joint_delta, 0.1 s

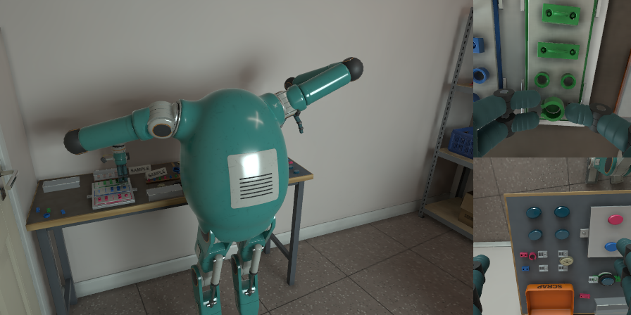R joints 72 127 -71 137 105 -69 -62, 251 -422 220, 0 -1 -100, 0 100 -1, 126, tips 0 -75 146, 12 74 147, -12 74 147. L joints 42 71 -43 101 -108 79 36, 427 371 23, 1 0 -100, 100 0 1, 22, tips 0 20 129, 12 -19 131, -12 -19 131. Torso joints 470. Base. Camera -1087 456 722, 85 -38 -38, -40 -92 1

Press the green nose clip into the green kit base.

Ri500500500m500500500 L502507504508506505503491t500495500i500505500m500505500 B500500500
